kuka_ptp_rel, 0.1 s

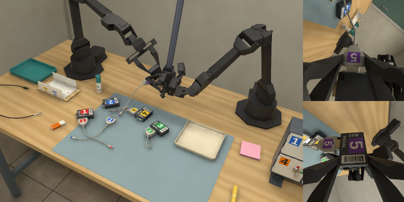R joints 69 -2 108 -161 -32 -162, 199 -14 203, 8 70 -71, -65 58 49, 49. L joints 57 19 120 125 55 156, 213 -25 145, -18 -98 -11, 52 -19 83, 39. Camera 1156 304 828, -74 -25 -62, -35 94 4

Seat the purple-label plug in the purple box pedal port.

R: GRIP(39.0)
L: PTP_REL {A1 0.03, A2 -0.01, A3 0.05, A4 0.00, A5 0.00, A6 0.00}
L: GRIP(28.9)
